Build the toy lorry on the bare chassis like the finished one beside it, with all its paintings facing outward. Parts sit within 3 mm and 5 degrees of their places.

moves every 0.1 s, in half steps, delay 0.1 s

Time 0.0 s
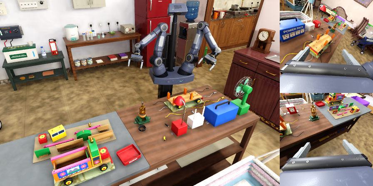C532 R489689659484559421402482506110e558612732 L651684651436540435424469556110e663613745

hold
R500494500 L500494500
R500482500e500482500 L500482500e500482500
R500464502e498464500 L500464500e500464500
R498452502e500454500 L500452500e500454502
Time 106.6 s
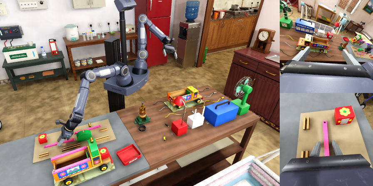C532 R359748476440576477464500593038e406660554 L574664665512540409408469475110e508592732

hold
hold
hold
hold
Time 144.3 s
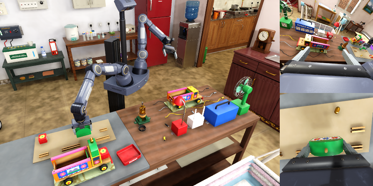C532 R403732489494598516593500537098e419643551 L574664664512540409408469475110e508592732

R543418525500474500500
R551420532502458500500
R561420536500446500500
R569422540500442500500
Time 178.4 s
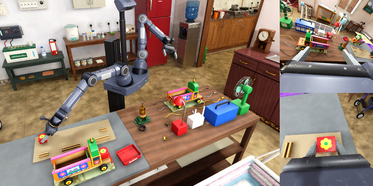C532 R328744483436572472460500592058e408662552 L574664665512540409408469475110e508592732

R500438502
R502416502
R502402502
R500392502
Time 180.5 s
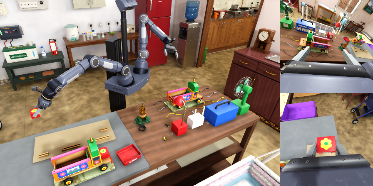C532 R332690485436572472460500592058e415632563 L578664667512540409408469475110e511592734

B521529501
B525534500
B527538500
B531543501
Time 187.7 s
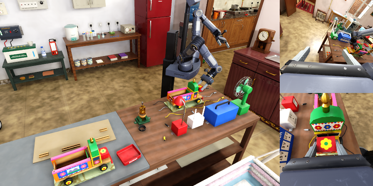C532 R634721612436571471459500591058e619620628 L731664742513540409409469473110e663592808

R486524506
R494510504
hold
hold
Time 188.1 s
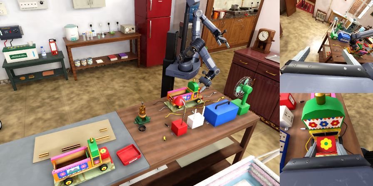C532 R632726613436572471459500591058e620623625 L731664742513540409409469473110e663592808

hold
R498498500
R496498500
R494500500
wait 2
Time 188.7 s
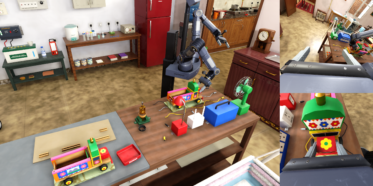C532 R632726613436572471459500591058e620623625 L731664742513540409409469473110e663592808

hold
R498500500
R496502498
R492506496
R490508496
R492508498
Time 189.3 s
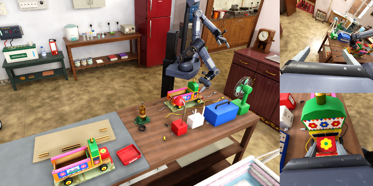C532 R631727612436572471459500591058e620623625 L731664742513540409409469473110e663592808

R496508500
R498510502
R500510502
R500510502
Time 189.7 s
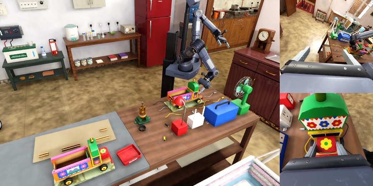C532 R630729612436572472459500591058e620625624 L731664742513540409409469473110e663592808

R498510502
R498510500
R498506502e496510494
R500502502
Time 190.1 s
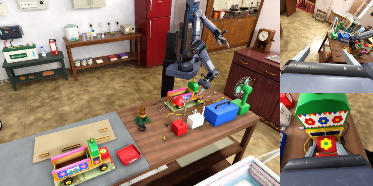C532 R630731612436572471459500591058e621627623 L731664742513540409409469473110e663592808

hold
hold
R498500500500500498510
hold
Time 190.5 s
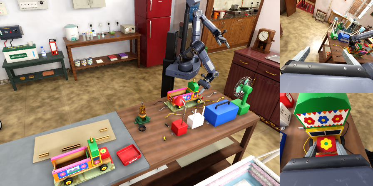C532 R630732612436572472459500591058e620628623 L731664742513540409409469473110e663592808

hold
R500500502500500500500
hold
hold
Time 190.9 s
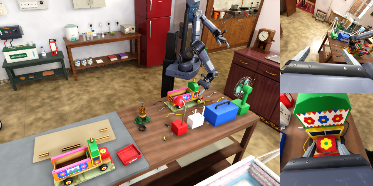C532 R630732612437572472459500591068e620628623 L731664742513540409409469473110e663593808

hold
R500492502
R504482504
R512468508
R518452509
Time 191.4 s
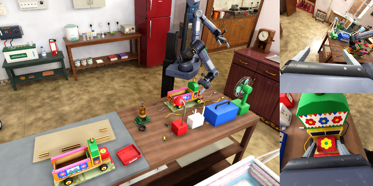C532 R631730612437572472459500591068e620626623 L731664742513540409409469473110e663592808

R529432515
R539418521
R549412524e503462532
R555410526500500500540
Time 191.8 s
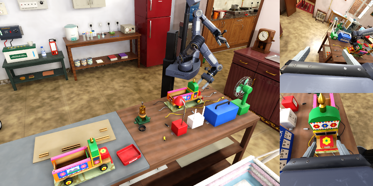C532 R638715616437572471459500591068e620618629 L731664742513540409409469473110e663592808

R553418524500500500540
R547426522500500500540
R539438521500500502537
R531452515e515484520
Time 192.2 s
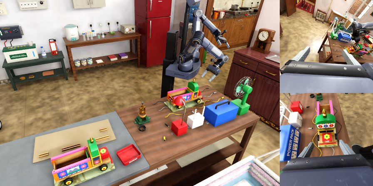C532 R649698620437572471459500591094e621612636 L731664742513540409409469473110e663592808

R520468509e513486518
hold
hold
hold
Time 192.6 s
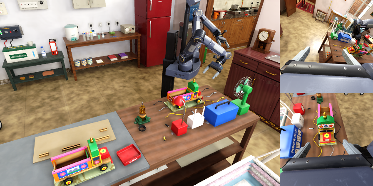C532 R653693622436572471459500591110e624609639 L731664742513540409409469473110e663592808

hold
hold
hold
R498498502
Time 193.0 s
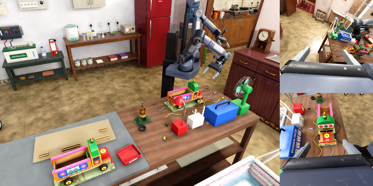C532 R653693622436572471459500591110e624609639 L731664742513540409409469473110e663592808

hold
hold
hold
hold
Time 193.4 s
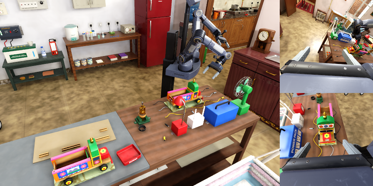C532 R653693622436572471459500591110e624609639 L731664742513540409409469473110e663592808

done
